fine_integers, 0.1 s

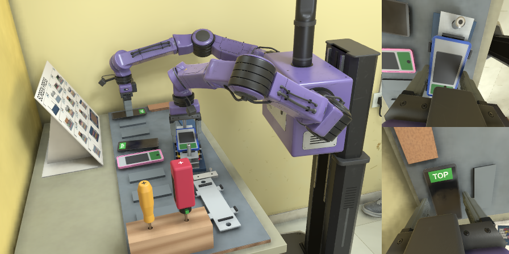R 651 -351 40, 0 1 -100, -15 99 1, 76. L 440 23 80, 0 0 -100, -100 2 0, 71. Base. Camera 514 1118 662, -7 -89 -45, -99 11 -6
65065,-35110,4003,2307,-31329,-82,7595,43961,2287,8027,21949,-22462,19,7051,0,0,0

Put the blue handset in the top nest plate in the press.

65080,-35108,3372,2320,-31350,-76,7595,43944,2304,7913,21949,-22449,39,6452,2,0,2
